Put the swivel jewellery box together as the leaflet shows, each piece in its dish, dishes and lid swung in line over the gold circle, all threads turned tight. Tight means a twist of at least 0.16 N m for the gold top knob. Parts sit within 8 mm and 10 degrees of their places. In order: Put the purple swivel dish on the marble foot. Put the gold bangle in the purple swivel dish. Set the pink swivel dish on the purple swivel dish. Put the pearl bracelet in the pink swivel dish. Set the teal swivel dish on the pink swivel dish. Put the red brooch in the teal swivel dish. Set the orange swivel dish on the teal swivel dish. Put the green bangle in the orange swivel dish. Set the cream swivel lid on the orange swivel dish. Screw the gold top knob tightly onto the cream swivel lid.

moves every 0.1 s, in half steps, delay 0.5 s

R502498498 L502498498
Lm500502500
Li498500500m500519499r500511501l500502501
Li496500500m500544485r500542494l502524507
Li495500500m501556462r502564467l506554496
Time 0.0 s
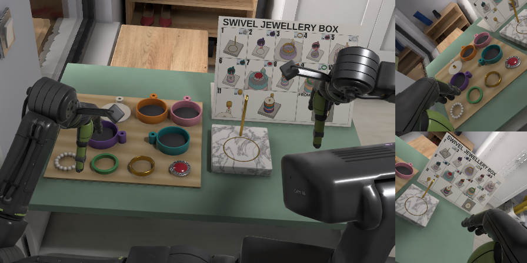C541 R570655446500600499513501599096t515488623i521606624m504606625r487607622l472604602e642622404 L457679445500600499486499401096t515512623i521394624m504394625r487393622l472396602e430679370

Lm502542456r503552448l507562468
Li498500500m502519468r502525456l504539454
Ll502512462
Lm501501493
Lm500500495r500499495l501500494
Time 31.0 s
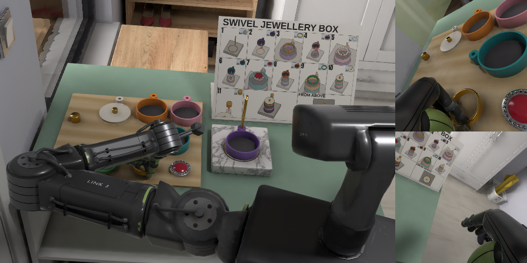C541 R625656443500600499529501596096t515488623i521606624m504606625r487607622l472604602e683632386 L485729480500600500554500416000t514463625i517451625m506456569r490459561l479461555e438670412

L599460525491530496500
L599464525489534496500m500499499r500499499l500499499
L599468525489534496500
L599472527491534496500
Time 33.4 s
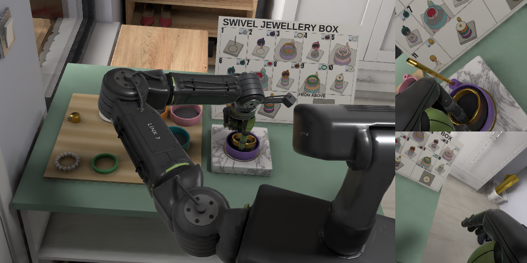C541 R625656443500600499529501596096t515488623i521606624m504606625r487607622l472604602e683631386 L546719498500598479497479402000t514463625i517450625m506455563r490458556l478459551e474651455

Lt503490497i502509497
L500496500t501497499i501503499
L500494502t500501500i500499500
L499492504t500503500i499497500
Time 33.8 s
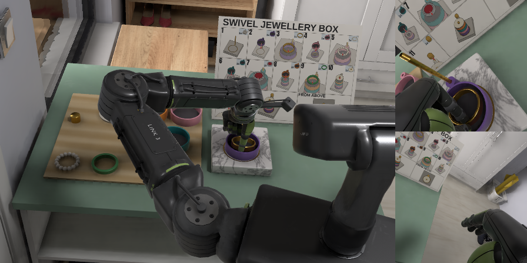C541 R625656443500600499529501596096t515488623i521606624m504606625r487607622l472604602e683631386 L546720498500598480497480402000t514463625i517450625m506455563r490458556l478459551e474653456

L499490504t500504500i498492501
L500486502t501510499i498484499m500501505r500500503l500500503
L502482502t501510498i497480498m500501506r500501504l500501503
L502474502t501504499i499487498m500500506r500500505l501502506
L500458500t500499500i499495500m500500502r500501504l500501504
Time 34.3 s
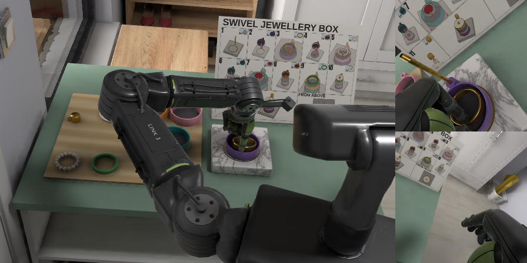C541 R625656443500600499529501596096t515488623i521606624m504606625r487607622l472604602e683631386 L546720498500598479497479402000t514465625i518450625m506455563r490458556l478459551e474653456

L499444496m500500502r500500504l500500503e498472491
L495442493500502500500m500500502l500500502
L489448492502506500500l501501502
L475464503504510501500m500500502r500500502l501500501
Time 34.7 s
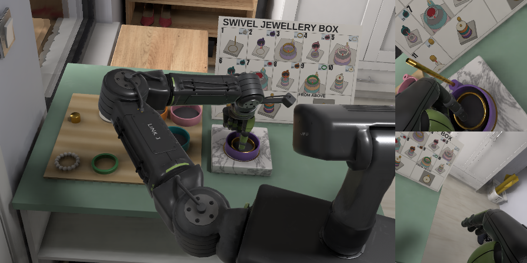C541 R625656443500600499529501596096t515488623i521606624m504606625r487607622l472604602e683631386 L546718499500598479498479402010t514473624i516439625m506456567r490458558l478459553e474652456

L459482523506512501500t500507500i500494500m500500502l501500501
L447496545506516499500t500519500i500482500m500500502r500501501l500500501
L439504562509522498500t500530500i499471500m500500502r500501501
L435510573513526498500t501530499i500470499m500500502
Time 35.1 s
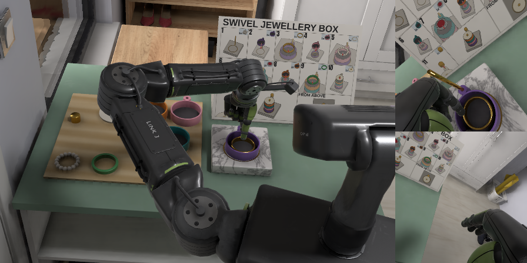C541 R625656443500600499529501596096t515488623i521606624m504606625r487607622l472604602e683632386 L545707499500598480497480402012t515472624i515433625m506456570r490459563l478460557e473647454

L434514579515528497500t501522499e476520485
L436518579513526496500t500513498i501489498
L438520580513524496500t500506499
L442524579511520496500
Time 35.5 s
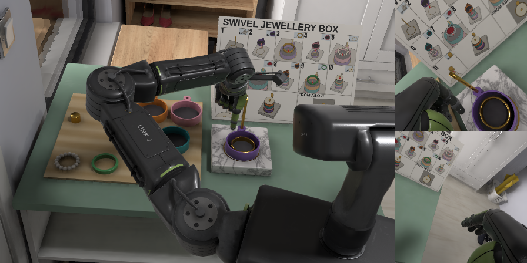C541 R625656442500600500529501596096t515488623i521606624m504606625r487607622l472604602e683632386 L537703504498599484487483402022t514479625i515427625m506456572r490459565l479461559e467649450

L445528577509516498500
L457530563506512499500i500499500
L469532545504508499500
L485530524504504499500
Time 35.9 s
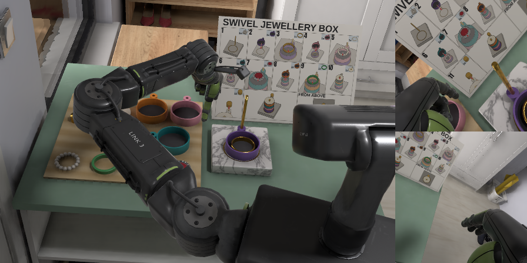C541 R625656443500600499529501596096t515488623i521606624m504606625r487607622l472604602e683632386 L523706522498600493468492406068t515510624i515397624m506456574r490460566l479461560e462654447

L497528507
L502516500
hold
hold
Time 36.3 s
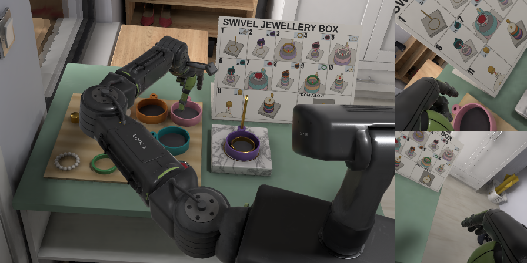C541 R625656443500600499529501596096t515488623i521606624m504606625r487607622l472604602e683632386 L511713539500600498456498410072t515512623i515395623m506456574r490460566l479461560e465659451

hold
hold
hold
L503496496
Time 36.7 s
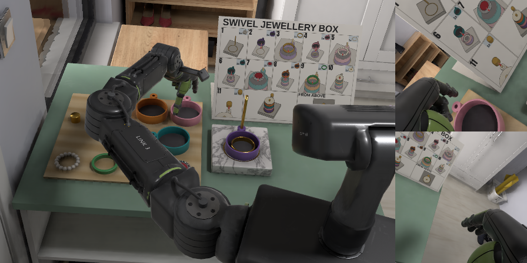C541 R625656443500600499529501596096t515488623i521606624m504606625r487607622l472604602e683632385 L509719542500600500454500411072t515512623i515394624m506456574r490460566l479461560e467663452

hold
hold
hold
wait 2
L502512498
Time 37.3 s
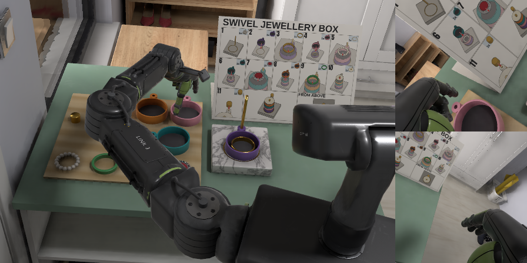C541 R625656443500600499529501596096t515488623i521606624m504606625r487607622l472604602e683632385 L509719542500600500454500411072t515512623i515394624m506456574r490460566l479461560e467663452

L504528501
L504536501
L504536501e509508506
L500530498
L500518498
L501508496
hold
